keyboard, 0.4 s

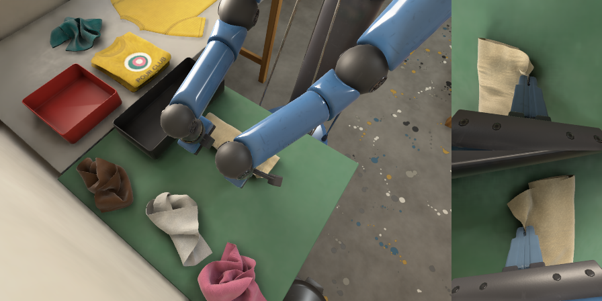R -48 679 388, 23 93 30, 56 -37 74, 2. L 72 678 294, 23 93 30, -56 37 -74, 2. Base. Camera 1503, 1 88 47, 100 -1 0

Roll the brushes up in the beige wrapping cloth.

R> z2
